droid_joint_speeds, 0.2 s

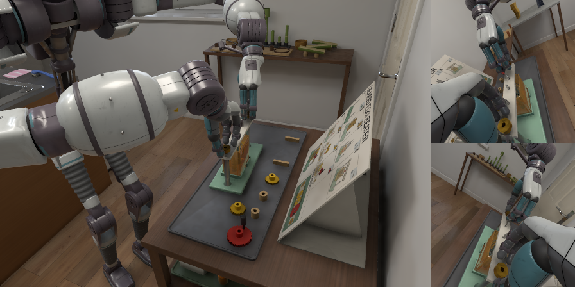R joints 94 28 -80 96 102 -62 -44, 637 101 158, 0 5 -100, -24 97 5, 35, tips 21 30 153, 34 85 154, 9 86 154. L joints 104 82 -98 124 88 -41 -8, 561 301 155, 2 -3 -100, -66 75 -4, 36, tips 22 -30 153, 34 -86 155, 9 -86 154. Torso joints 503. Base. Camera 1102 -403 605, -59 60 -54, 74 67 -6

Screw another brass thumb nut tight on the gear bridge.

[-0.13, -0.29, 0.24, -0.46, 0.36, -0.78, -1.14, 0.71, 0.000, 0.000, 0.000, 0.000, 0.000, 0.000, 0.000, 0.000, 0.000, -0.08, 0.05, 0.03, 0.32, -1.39, -0.12, 2.02, 0.70, 0.000, 0.000, 0.000, 0.000, 0.000, 0.000, 0.000, 0.000, 0.000, 0.001, 0.000, 0.000, 0.00]
